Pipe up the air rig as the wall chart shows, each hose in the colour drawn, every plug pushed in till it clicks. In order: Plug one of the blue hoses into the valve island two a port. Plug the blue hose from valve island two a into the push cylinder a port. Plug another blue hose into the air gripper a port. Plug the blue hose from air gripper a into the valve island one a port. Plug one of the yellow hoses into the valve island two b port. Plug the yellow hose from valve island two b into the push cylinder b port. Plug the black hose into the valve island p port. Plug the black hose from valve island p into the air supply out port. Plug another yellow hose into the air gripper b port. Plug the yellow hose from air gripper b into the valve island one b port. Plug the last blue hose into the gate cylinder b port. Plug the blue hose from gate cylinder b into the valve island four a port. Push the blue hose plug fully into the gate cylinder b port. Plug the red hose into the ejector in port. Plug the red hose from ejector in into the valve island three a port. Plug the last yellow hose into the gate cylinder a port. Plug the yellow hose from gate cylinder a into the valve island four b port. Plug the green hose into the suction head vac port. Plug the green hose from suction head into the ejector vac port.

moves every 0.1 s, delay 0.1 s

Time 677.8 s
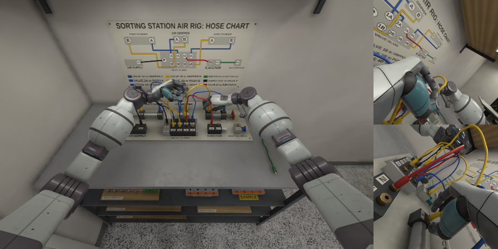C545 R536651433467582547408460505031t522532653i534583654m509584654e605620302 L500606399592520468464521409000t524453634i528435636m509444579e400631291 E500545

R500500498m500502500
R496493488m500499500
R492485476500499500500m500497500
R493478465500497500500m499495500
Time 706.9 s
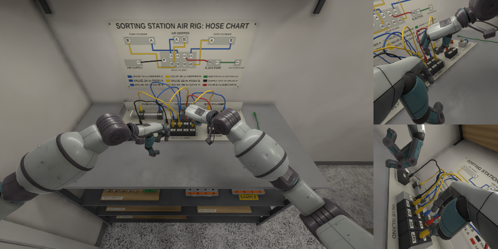C545 R504637391483581556421455542029t522533653i533583654m509583654e610638274 L472642350526596494458505409035t523480640i523404641m509446593e357614260 E500545

R496488468498487498500
R506487461497492495500
R517486461495492490500
R527486466494491487500
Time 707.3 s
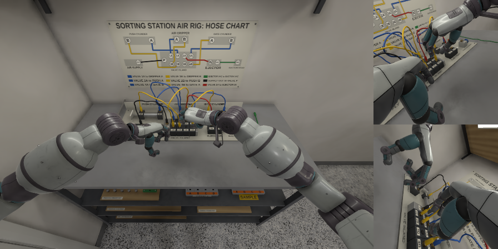C545 R504632377478583550414459530029t522533653i533583654m509583654e622630275 L472642350526596494458505409035t523480640i523404641m509446593e357614260 E500545

R540487474495492487500
R549492480496494490500
R556494486496496493500
R558496488497497495500
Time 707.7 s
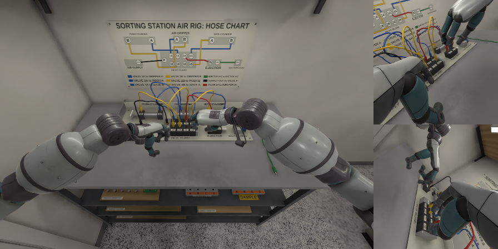C545 R521627367487589545406475522029t522533653i533583654m509583654e637615273 L472642350526596494458505409035t523480640i523404641m509446593e357614260 E500545

R558496489497497495500
R558497489497497495500
R558496491498497495500
R558497491498498496500
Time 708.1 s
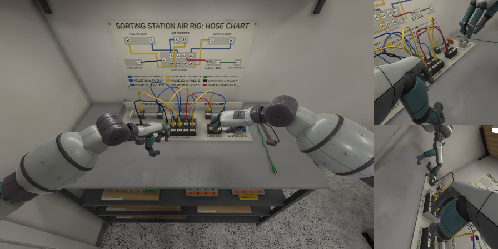C545 R544626363492590542403482519029t522533653i533583654m509583654e653600262 L472642350526596494458506409035t523480640i523404641m509446593e357614260 E500545

R558497490498498496500
R558496490498498495500
R557496490498497495500
R557497490498497495500
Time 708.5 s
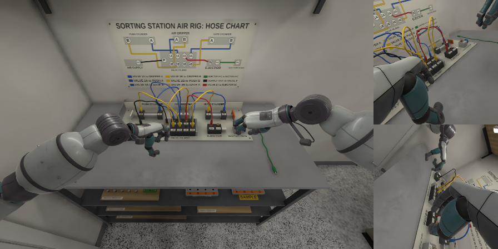C545 R568624359496591540402489516029t522533653i533583654m509583654e665583249 L472642350526596494458505409035t523480640i523404641m509446593e357614260 E500545

R558497490498498496500
R557497490498498496500
R557496490498498495500
R556496490498497495500
